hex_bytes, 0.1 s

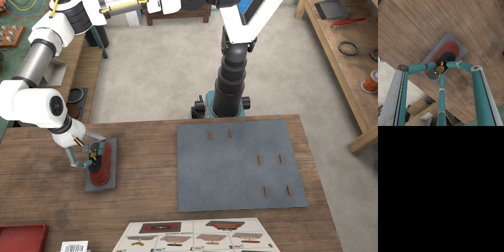R -348 715 295, 0 100 0, -94 0 -33, 32, tips 0 -23 200, 20 12 200, -17 13 199. Base. Camera 822, -3 87 49, 100 3 0

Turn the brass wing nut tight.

7FD8037FA7FE802A74CEB800800800800800800800800800800800800
